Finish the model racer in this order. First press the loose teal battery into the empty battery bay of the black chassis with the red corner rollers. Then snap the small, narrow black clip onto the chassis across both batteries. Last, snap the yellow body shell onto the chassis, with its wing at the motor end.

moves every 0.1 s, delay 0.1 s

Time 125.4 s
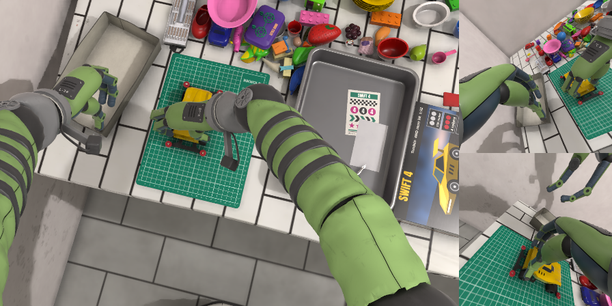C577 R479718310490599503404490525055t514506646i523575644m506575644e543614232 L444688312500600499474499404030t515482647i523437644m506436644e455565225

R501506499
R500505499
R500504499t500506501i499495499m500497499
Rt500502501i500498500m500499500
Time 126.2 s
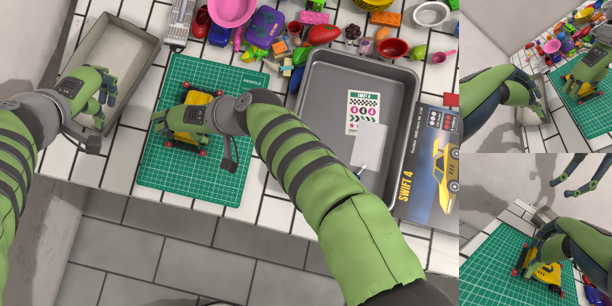C577 R479721310490599503404490525058t515504646i524577644m506577644e543616233 L444688312500600499474499404030t515482647i523437644m506436644e455565225

Rt500497500i500503500m500503500
R500496499t500496499
R500492499
R500487499i500501500m500501500
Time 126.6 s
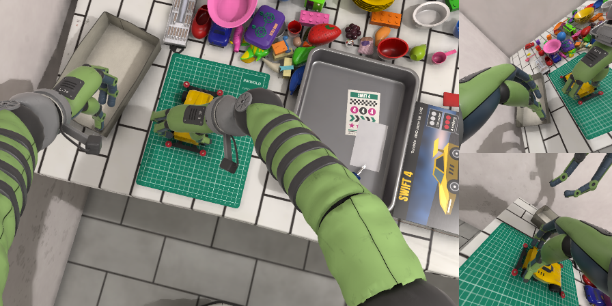C577 R479721310490599503404490525063t515501646i524580644m506580644e543616233 L444688312500600499474499404030t515482647i523437644m506436644e455565225

R501485499t500501500
R501489499
Ri499500500
hold
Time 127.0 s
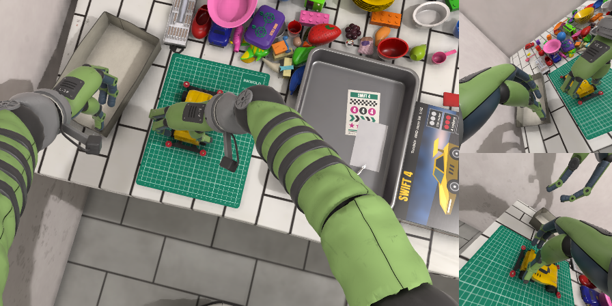C577 R479717310490599503404490525065t515501645i524580644m506580644e543613232 L445688312500600499474499404030t515482647i523437644m506436644e455565225

hold
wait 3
R502499511499501497500t500505501i500494500m500494500
R503499523498501493500t500508501i500492500m500492500
R503500530497501490500t500512501i500487499m500487499
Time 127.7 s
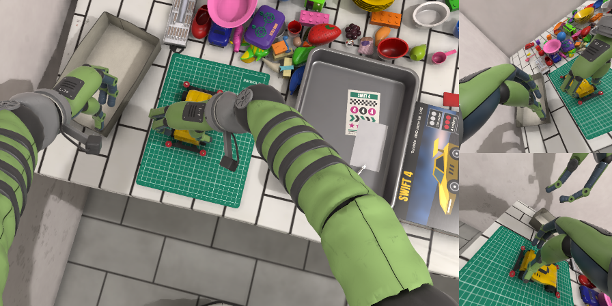C577 R479717311491600503404490526062t515502645i523579644m506579644e543614232 L445688312500600499474499404030t515482647i523437644m506436644e455565225

R502502528497500489500t500511501i500488500m500488500
R502506519t500510501i500494500m500495500
R501510510t500505500i500496500m500496500
R502510503500501498500t499500500m501499500
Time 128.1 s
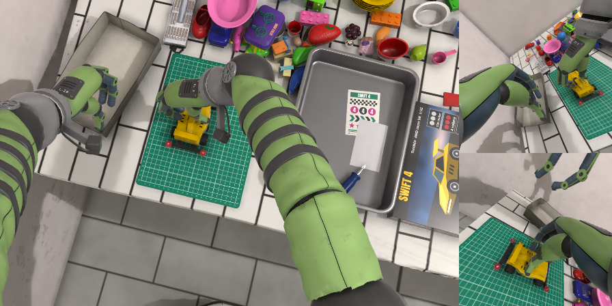C577 R481718320502600499404502526035t515515647i523565644m506565644e533626234 L444688312500600499474499404030t515482647i523437644m506436644e455565225

R501509501t500503500i500495499m500497499
R501506500t500501500i500499500m500499500
R500506499501500500500t500505500i500498499m500499499
R501507499t500501500i500502500m501500500
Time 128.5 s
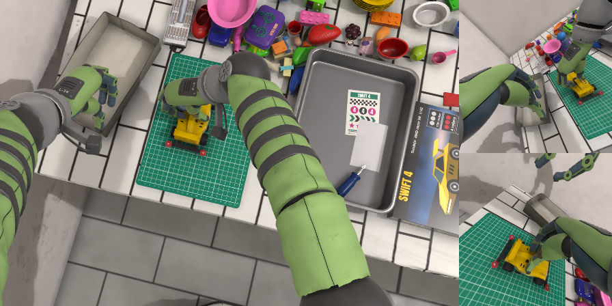C577 R481721321504600499404504527030t515517647i523562643m506564643e532630234 L444688312500600499474499404030t515482647i523437644m506436644e455565225

R501509498i500502501
R501511498t500502500i500503502m500500501
R501513498t500502500i500503501
Rt501506500i500500501m499499500
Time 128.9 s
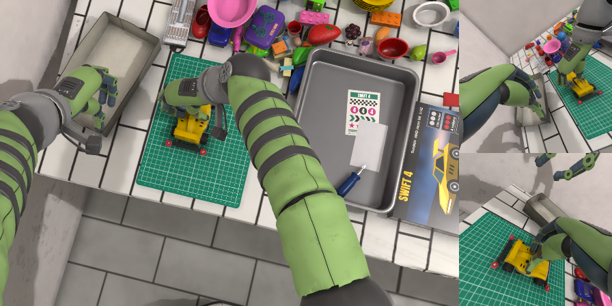C577 R481721322503600500404503527030t515517646i523561643m507563643e532630234 L445688312500600499474500404030t515482647i523437644m506436644e455565225

Rt501510501i500498500m500499500
Rt501511501i500497500m500498500
Ri500498500
Rt501510501m500499500
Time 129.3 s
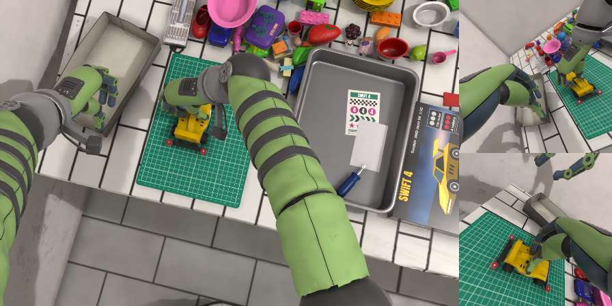C577 R481721322503600500404503527028t514517646i523560642m506561643e532631234 L445688312500600499474499404030t515482647i523437644m506436644e455565225

Rt501509501i500499500
Rt501508501i500500501m500501500
Rt501507501
R502506496t501506501i500501501m500502501
R502496496t501502500i500504501m500504500
R501488493500499501500t501497500i500508502m500507501
R499481488501499503500t501489499i500514501m500513500
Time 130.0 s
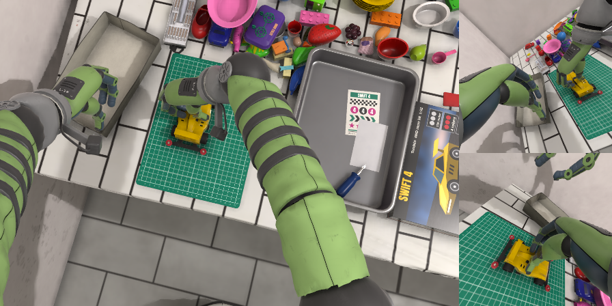C577 R481721321504600499404504527029t514517647i523561643m506562643e532630234 L444689312500600499474499404030t515482647i523437644m506436644e455565225

R497481481501500505500t500494500i500506501m500505501
R496487477501500506500t500492499i500507500m500507500
R496496477501500505500t500497500i500502500m500502500e512474496
R497500480501500504500t500492499i500508500m500508500e510482497
